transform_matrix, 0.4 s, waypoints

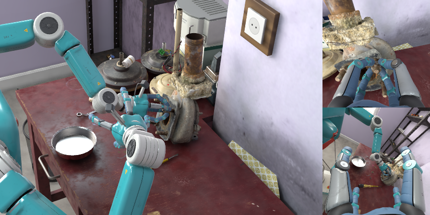R 372 -269 377, 16 94 -29, 96 -23 -19, 126, tips 0 -73 123, 72 0 123, 0 72 123, -72 0 123. L 657 -27 144, 92 -24 -30, 2 -76 65, 18, tips 0 15 123, 14 0 123, 0 -16 123, -15 0 123. Camera -99 -1242 1227, 41 68 -60, 87 -49 5
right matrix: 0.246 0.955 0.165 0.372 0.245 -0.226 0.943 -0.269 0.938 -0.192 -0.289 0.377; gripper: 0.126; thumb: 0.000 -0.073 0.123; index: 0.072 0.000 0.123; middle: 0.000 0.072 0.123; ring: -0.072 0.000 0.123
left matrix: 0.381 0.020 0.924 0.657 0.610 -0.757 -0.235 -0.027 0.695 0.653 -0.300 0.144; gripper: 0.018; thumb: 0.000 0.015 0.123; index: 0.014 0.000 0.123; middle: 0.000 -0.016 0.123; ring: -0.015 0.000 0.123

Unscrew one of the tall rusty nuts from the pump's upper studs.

right matrix: 0.245 0.955 0.165 0.372 0.245 -0.226 0.943 -0.269 0.938 -0.190 -0.289 0.377
left matrix: 0.214 0.313 0.925 0.657 0.974 0.006 -0.227 -0.024 -0.076 0.950 -0.304 0.143; gripper: 0.002; thumb: 0.000 0.002 0.117; index: -0.002 0.000 0.114; middle: 0.000 0.002 0.114; ring: 0.001 0.000 0.114
